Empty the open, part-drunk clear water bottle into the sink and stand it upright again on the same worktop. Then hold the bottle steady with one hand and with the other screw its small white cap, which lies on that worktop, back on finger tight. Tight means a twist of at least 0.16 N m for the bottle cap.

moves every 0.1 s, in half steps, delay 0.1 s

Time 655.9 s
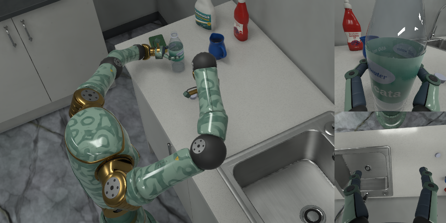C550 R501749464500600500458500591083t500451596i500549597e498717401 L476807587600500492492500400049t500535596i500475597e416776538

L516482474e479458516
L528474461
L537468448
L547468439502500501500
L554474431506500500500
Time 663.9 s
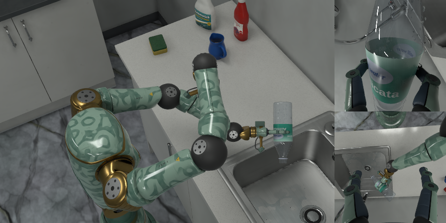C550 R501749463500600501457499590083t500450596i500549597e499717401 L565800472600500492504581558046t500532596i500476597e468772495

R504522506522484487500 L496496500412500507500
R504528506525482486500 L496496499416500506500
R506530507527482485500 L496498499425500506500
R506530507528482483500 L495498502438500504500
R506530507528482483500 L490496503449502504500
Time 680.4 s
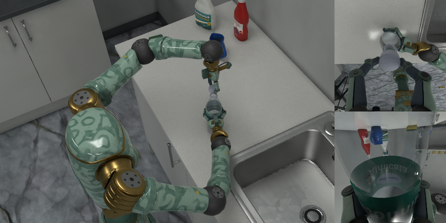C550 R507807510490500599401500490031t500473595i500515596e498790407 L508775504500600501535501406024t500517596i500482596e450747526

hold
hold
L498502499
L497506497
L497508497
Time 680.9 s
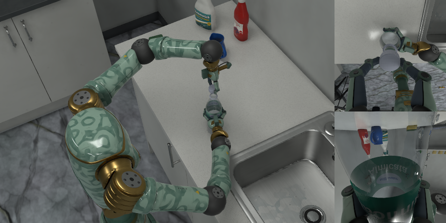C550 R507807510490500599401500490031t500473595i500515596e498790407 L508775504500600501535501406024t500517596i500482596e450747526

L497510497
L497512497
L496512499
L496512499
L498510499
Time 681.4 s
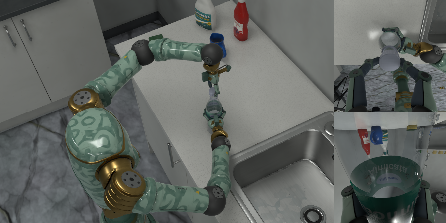C550 R507807510490500599401500490031t500473595i500515596e498790407 L507778503500600500535501406024t500517596i500482596e450749526

L499508497
L499506497
hold
Ri500475488
hold
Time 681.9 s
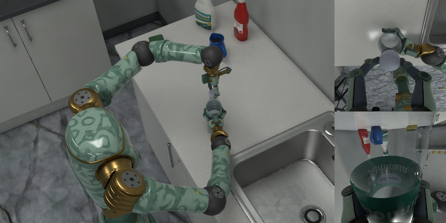C550 R507807510490500599401500490031t500473595i500515596e498790407 L507780504500600501535501406024t500517596i500482596e450750526

hold
L496502499t500472484i500538473
L496506499500504500500t500465474i500542458
L496506499500526500500t500465472i500543456
L497504497500554500500t500466473e503496499
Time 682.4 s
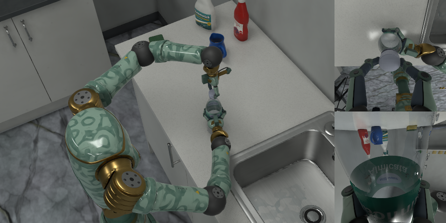C550 R506807510490500599401500490031t500473595i500515596e498790407 L507781504500600501534500406023t500516596i500482596e450750526

L498504499502580501500t500466474
L498502499502598501500t500467476
L496502499500606500500
L496502499500606500500
L498502499500606500500
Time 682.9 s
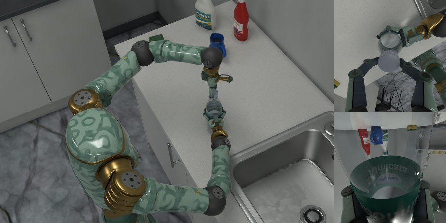C550 R507807510490500599401500490031t500473595i500515596e499790407 L507781504500600501471501404023t500515595i500482595e449750527

L498502499500606500500e500496500
L496502499500606500500
L498502499500606500500
L498502499500606500500
L498502499500606500500
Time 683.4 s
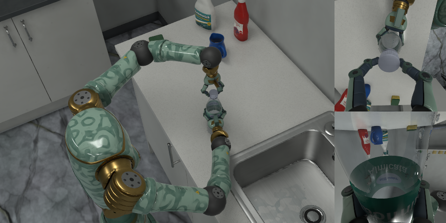C550 R507807510490500599401500490031t500473595i500515596e499790407 L507781504501600500402501480023t500515595i500482595e449750527

L498502499500606500500
L498502499500606500500
L498502499500606500500e503500497
L499502497502606501500
L499502497502606501500
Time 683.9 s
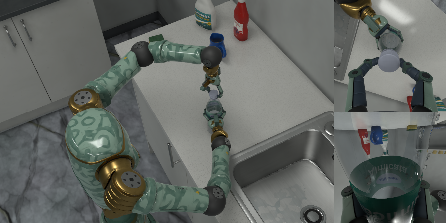C550 R507807509490500599401500490031t500473595i500515596e498790407 L507781504501600499422501563023t500515595i500482595e449751527

L499502497500606500500
L499502497500606500500
L499502497500606500500e503498497
L499502497500606500500
L499502497500606500500
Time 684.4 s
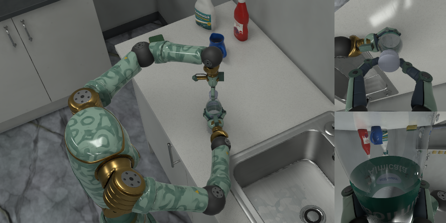C550 R506807509490500599401500490031t500473595i500515596e498789407 L508782504500600499519501598023t500516595i500482595e450751527

L497502497500606500500
L497502497500602500500
L497502497500590500500
L497502497500574500500e503494499
Re505496504 L497502497502558501500
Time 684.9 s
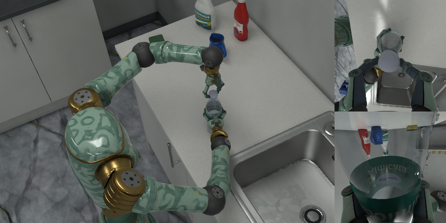C550 R507807510490500600400500490030t500473595i500515596e498790407 L508782504499600499587501550023t500516595i500482595e450751526

L497502497502544501500
Ri500477489 L497502497500526500500
hold
hold
L498502499500502500500
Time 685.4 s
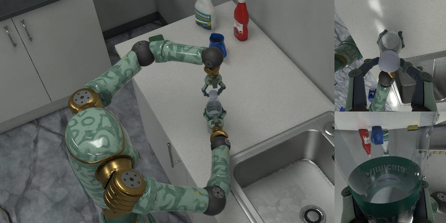C550 R507807510491500600400500491029t500473595i500513595e498790407 L508782504499600500599501512023t500516595i500482595e450750526

hold
hold
L496502499500512500500
L496502499500520500500
L496502499500514500500
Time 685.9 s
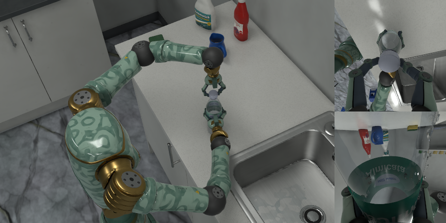C550 R507807510491500600400500491029t500473595i500513595e498790407 L508782504499600500600501509023t500516595i500482595e450750526

hold
hold
Rt500512499i500482492
Rt500496503i500501503
Rt500473498i500533502
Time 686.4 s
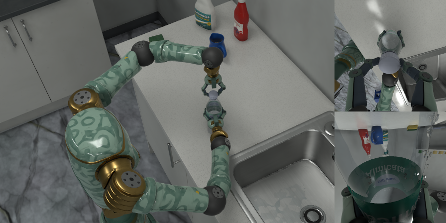C550 R507807510491500600400500491028t500474595i500513595e499790407 L508782504499600500600501503023t500516595i500482595e450750526

Rt500459488i500554489
Rt500462483i500552482
Rt500477484i500533482
Rt500490490i500516487
Rt500495494
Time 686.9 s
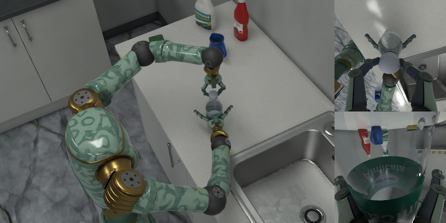C550 R507807509490500600400500490083t500432585i500563589e499789407 L508782504499600500600501502023t500516595i500482595e450750526

Rt500497496
R498498493t500499499 Lt500480491i500530484
R498498484t500500501 Lt500501500i500501500
R501498470t500501501 Lt500502500i500498500
R505498455 Lt500504500i500497500
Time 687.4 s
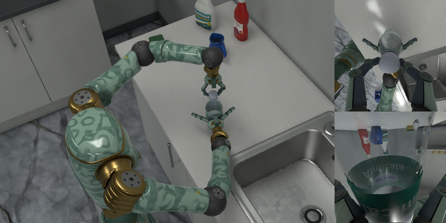C550 R506807508490500599401500490083t500426578i500573579e499789406 L507782504499600500600501502024t500517595i500482595e450750526

R503496441 L499496497t500510501i500491501
R504494433 L499486497t500524501i500477501
R504490427 L496474500t500520501i500481501
R506486423 L490464503
R503484430 L482464514
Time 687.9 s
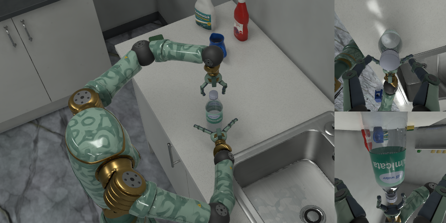C550 R508806495490500599401500490083t500428580i500573579e500788390 L508780504499600500600501503055t500533597i500467597e450749526

R503486448 L470470529i500499500e474480518
R501490468 L458478544e460482527
L448486553e449490532
L452494548
L463494535
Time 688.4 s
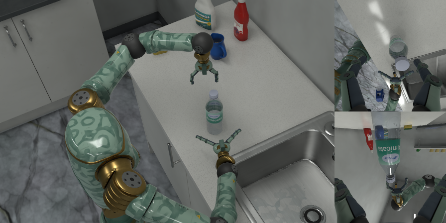C550 R509803481490500599401500490083t500428580i500573579e499784379 L501773511499600500600501503071t500541596i500459597e441745532

L478496519
L489498506
hold
hold
hold
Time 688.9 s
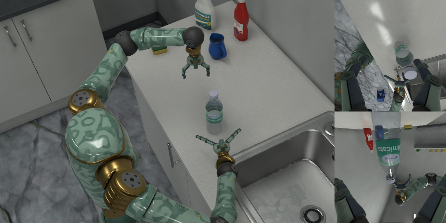C550 R509803481490500599401500490083t500428580i500573579e499784379 L494772518499600500600501503071t500541596i500459597e435745535

hold
hold
hold
hold
hold
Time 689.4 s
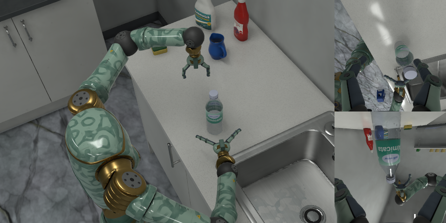C550 R509803481490500599401500490083t500427580i500573579e499784379 L494772518499600500600501503071t500541596i500459597e435745535

hold
hold
hold
hold
hold
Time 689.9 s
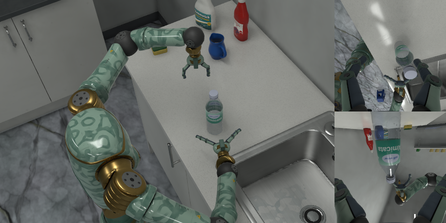C550 R509803481490500599401500490083t500427579i500573579e499784379 L494772518499600500600501503071t500541596i500459597e435745535

hold
hold
hold
hold
hold
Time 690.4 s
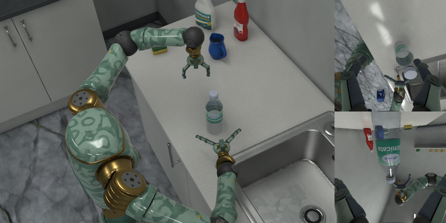C550 R509803481490500599401500490083t500427579i500573579e499784379 L494772518499600500600501503071t500541596i500459597e435745535

hold
hold
hold
hold
hold
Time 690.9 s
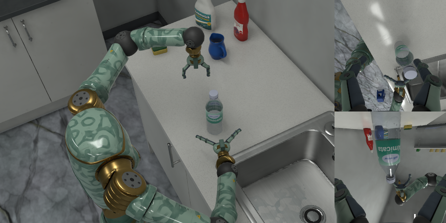C550 R509803481490500599401500490083t500427579i500573579e499784379 L494772518499600500600501503071t500541596i500459597e435745535

hold
hold
hold
hold
hold
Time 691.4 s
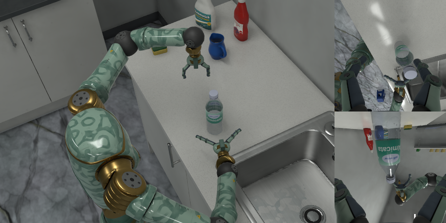C550 R509803481490500599401500490083t500427579i500573579e499784379 L494772518499600500600501503071t500541596i500459597e435745535

done
